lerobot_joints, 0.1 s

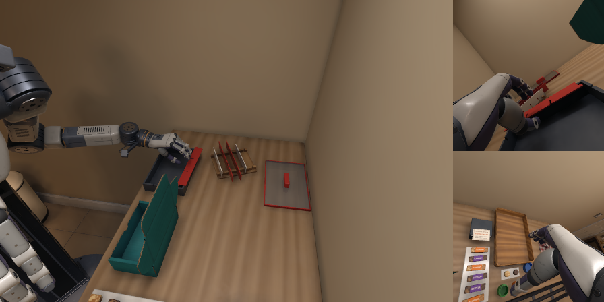R joints 125 6 -96 91 -92 84 -95, 513 90 456, 0 0 -100, 100 0 0, 96, tips 15 -12 123, 21 106 124, 4 106 125, -13 107 122, -28 104 102. L joints -44 -8 59 112 115 -28 -87, 189 558 71, 58 33 -74, -65 -37 -67, 43, tips 15 -18 124, 24 -76 125, 6 -76 125, -10 -40 66, -21 -39 59. Torso joints 759. Base. Camera 778 139 721, -50 57 -65, 75 66 0
{"right_j1.pos": 124.8, "right_j2.pos": 5.9, "right_j3.pos": -95.9, "right_j4.pos": 90.9, "right_j5.pos": -92.3, "right_j6.pos": 83.9, "right_j7.pos": -94.8, "right_grip.pos": 100, "right_thumb_x.pos": 14.9, "right_thumb_y.pos": -12.0, "right_thumb_z.pos": 123.1, "right_index_x.pos": 21.1, "right_index_y.pos": 105.6, "right_index_z.pos": 124.2, "right_middle_x.pos": 3.9, "right_middle_y.pos": 106.3, "right_middle_z.pos": 125.3, "right_ring_x.pos": -12.5, "right_ring_y.pos": 106.7, "right_ring_z.pos": 121.6, "right_little_x.pos": -28.1, "right_little_y.pos": 104.4, "right_little_z.pos": 102.2, "left_j1.pos": -44.0, "left_j2.pos": -7.6, "left_j3.pos": 59.0, "left_j4.pos": 112.0, "left_j5.pos": 115.2, "left_j6.pos": -28.0, "left_j7.pos": -86.5, "left_grip.pos": 45, "left_thumb_x.pos": 14.5, "left_thumb_y.pos": -17.5, "left_thumb_z.pos": 124.5, "left_index_x.pos": 24.0, "left_index_y.pos": -75.8, "left_index_z.pos": 125.5, "left_middle_x.pos": 6.0, "left_middle_y.pos": -75.9, "left_middle_z.pos": 125.4, "left_ring_x.pos": -10.1, "left_ring_y.pos": -40.2, "left_ring_z.pos": 65.7, "left_little_x.pos": -21.2, "left_little_y.pos": -39.2, "left_little_z.pos": 59.5, "t1.pos": 758.5, "forward.pos": 0.0, "left.pos": 0.0, "turn_left.pos": 0.0}

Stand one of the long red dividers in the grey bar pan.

{"right_j1.pos": 124.8, "right_j2.pos": 5.8, "right_j3.pos": -95.9, "right_j4.pos": 90.8, "right_j5.pos": -92.3, "right_j6.pos": 83.9, "right_j7.pos": -94.8, "right_grip.pos": 100, "right_thumb_x.pos": 14.9, "right_thumb_y.pos": -12.0, "right_thumb_z.pos": 123.1, "right_index_x.pos": 21.1, "right_index_y.pos": 105.6, "right_index_z.pos": 124.2, "right_middle_x.pos": 3.9, "right_middle_y.pos": 106.3, "right_middle_z.pos": 125.3, "right_ring_x.pos": -12.6, "right_ring_y.pos": 106.7, "right_ring_z.pos": 121.6, "right_little_x.pos": -28.2, "right_little_y.pos": 104.3, "right_little_z.pos": 102.2, "left_j1.pos": -43.9, "left_j2.pos": -6.3, "left_j3.pos": 58.3, "left_j4.pos": 110.5, "left_j5.pos": 116.8, "left_j6.pos": -28.3, "left_j7.pos": -88.2, "left_grip.pos": 35, "left_thumb_x.pos": 14.5, "left_thumb_y.pos": -22.5, "left_thumb_z.pos": 124.5, "left_index_x.pos": 24.0, "left_index_y.pos": -70.8, "left_index_z.pos": 125.5, "left_middle_x.pos": 6.0, "left_middle_y.pos": -70.9, "left_middle_z.pos": 125.4, "left_ring_x.pos": -10.2, "left_ring_y.pos": -40.1, "left_ring_z.pos": 65.5, "left_little_x.pos": -21.5, "left_little_y.pos": -39.2, "left_little_z.pos": 58.9, "t1.pos": 758.4, "forward.pos": 0.1, "left.pos": -0.1, "turn_left.pos": 0.0}
